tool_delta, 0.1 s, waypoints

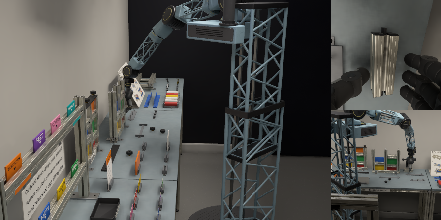R -304 789 2638, -30 95 -1, -95 -30 -2, 52, tips 0 -38 176, 30 37 178, 0 36 178, -30 36 179. Base. Camera 1621, 0 28 96, 100 -1 0

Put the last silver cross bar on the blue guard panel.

R500496513500500500495t500504500i500497500m500496500r500496500 B501500500
